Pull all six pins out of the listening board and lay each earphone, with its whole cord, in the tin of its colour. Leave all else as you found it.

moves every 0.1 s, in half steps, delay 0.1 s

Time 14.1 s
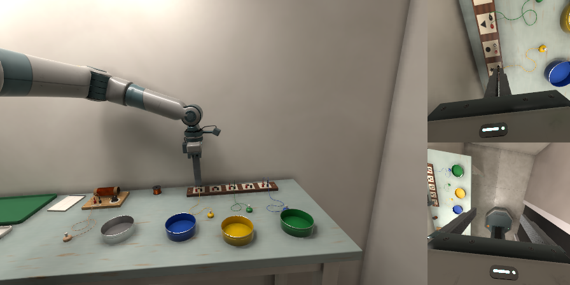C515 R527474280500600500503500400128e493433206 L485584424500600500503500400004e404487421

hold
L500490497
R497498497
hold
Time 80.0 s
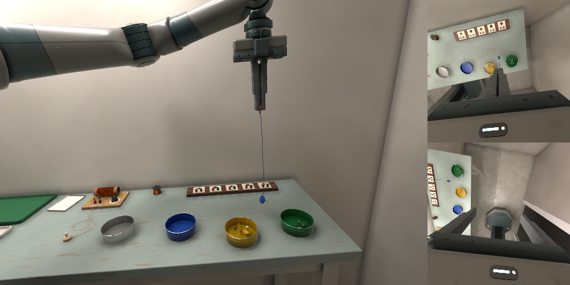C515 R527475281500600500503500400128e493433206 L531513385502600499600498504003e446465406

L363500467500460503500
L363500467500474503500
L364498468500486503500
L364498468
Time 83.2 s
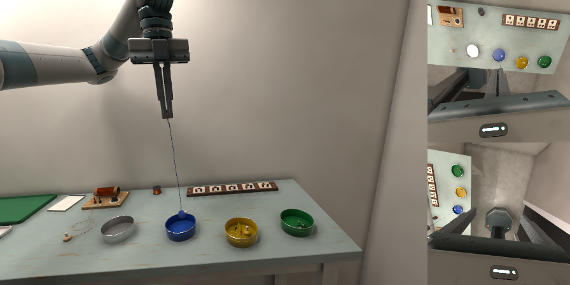C515 R527475281500600500503500400128e493433206 L475513373500600500596500527003e410474420

L491504502501544499500
L485510508501588499500
L480522510500628500500
L478532509501644501500
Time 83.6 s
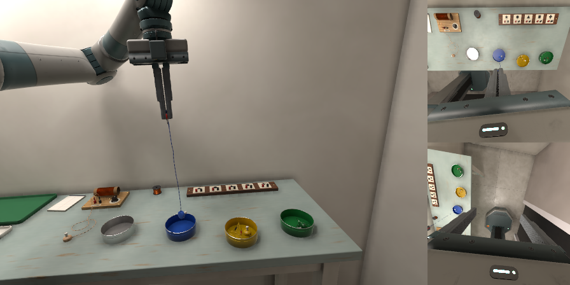C515 R527475281500600500503500400128e493433206 L474514373500600500600500501003e408475420

L481544503501650501500
L486554502501652501500
L497560511500648500500
L504562526500642500500
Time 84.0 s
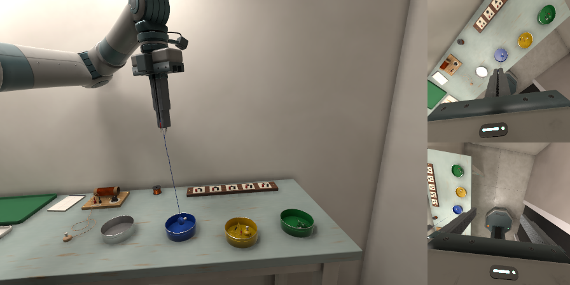C515 R527475281500600500503500400128e493433206 L471522375500600500570501428003e404477421

L515560535500638500500
L523556538500638500500
L532552536500640500500
L539546532501640499500
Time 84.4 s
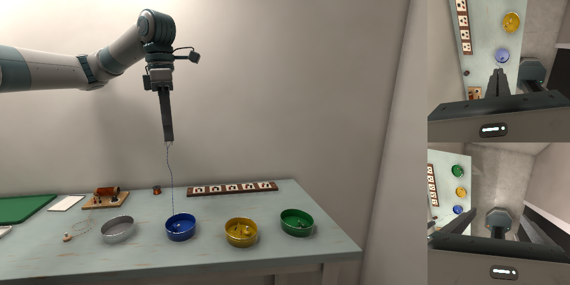C515 R527475281500600500503500400128e493433206 L474531380499600500501500400003e402479421

Re501502507 L542542526501642499500e521496497
L546536518500646497500
L546532507500652497500
L544532495500660500500
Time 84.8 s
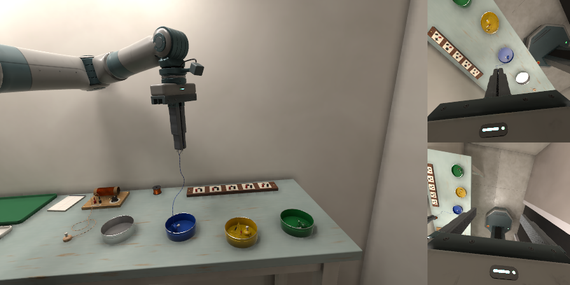C515 R527475281500600500503500400128e493433206 L481538384499600500433500426003e405479421

L539532484500658500500
L530534471500656500500
L519540461499654499500
L507544451499654499500e529504493
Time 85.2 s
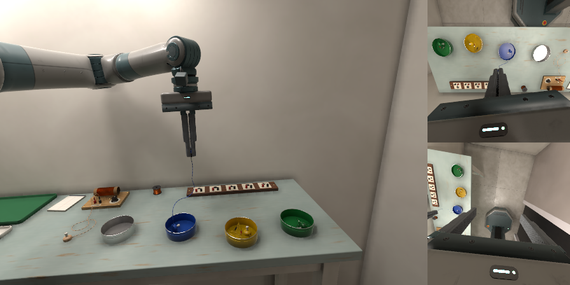C515 R527475281500600500503500400128e493433206 L487544382499600500400499503003e412479420

L495546443499654499500e527504494
L481546437499654499500e522502494
L467544430500654500500
L453538429500654500500
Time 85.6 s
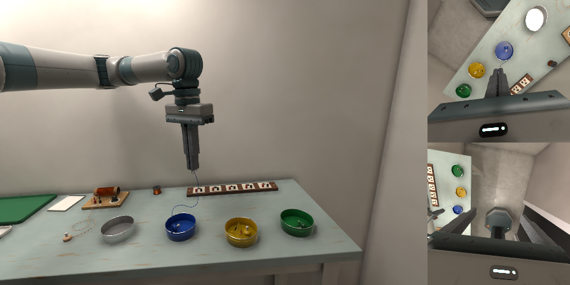C515 R527475281500600500503500400128e493433206 L486552373499600500435499576003e416479419

L442532432500650500500
L432528442499636501500
L424526458499614501500
L418526480499574501500
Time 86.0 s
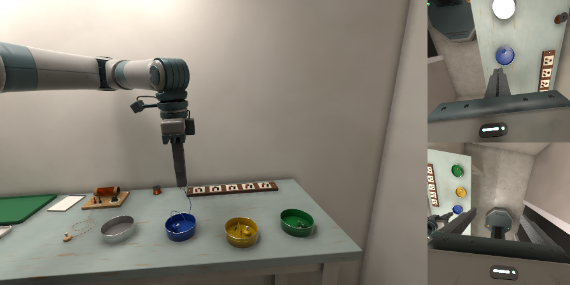C515 R527475281500600500503500400128e493433206 L478557363500600501509499600003e414481419

L415526501499540501500
L418526525
L427526547
L444526566
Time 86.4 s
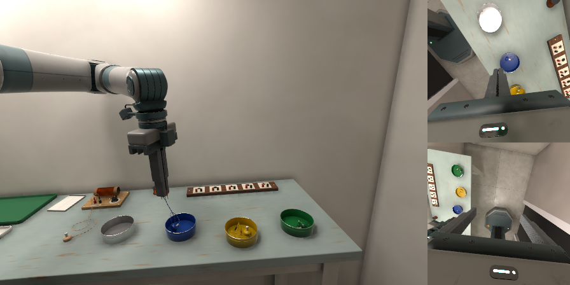C515 R527475281500600500503500400128e493433206 L465562364500600500533500594003e401482421

L466528579
L492530585
L514532584
L532532578
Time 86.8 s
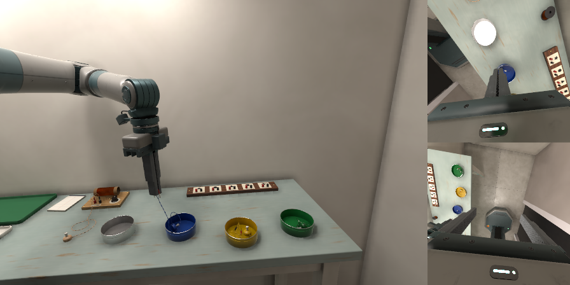C515 R527475281500600500503500400128e493433206 L460567376499600500533500594003e390482421

L543536569
L552538553
L551542533
L544546507
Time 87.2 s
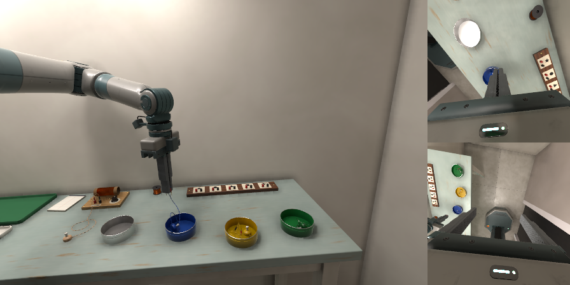C515 R527475281500600500503500400128e493433206 L467573387499600500533501594003e394483421

L531546483
L511544464
L494538452
L482534447
